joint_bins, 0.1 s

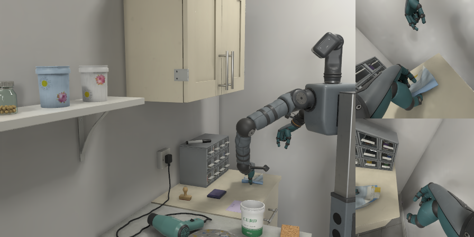R joints 53 27 -75 124 26 -87 79, 380 26 173, -3 17 -99, 98 18 0, 22, tips 15 21 125, 15 72 125, 6 43 74, -10 40 66, -22 39 60. L joints -18 71 -41 97 38 27 8, 321 248 26, 38 -29 -88, -71 52 -47, 22, tips 15 -21 124, 15 -73 125, 7 -43 74, -10 -40 66, -22 -39 59. Torso joints 816. Camera -1285 1165 621, 94 -30 -15, -31 -95 -1

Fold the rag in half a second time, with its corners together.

128 128 128 128 128 128 128 57 128 128 128 128 128 128 128 128 128 128 128 128 128 128 128 119 131 140 138 140 114 115 89 128 128 128 128 128 128 128 128 128 128 128 128 128 128 128 128
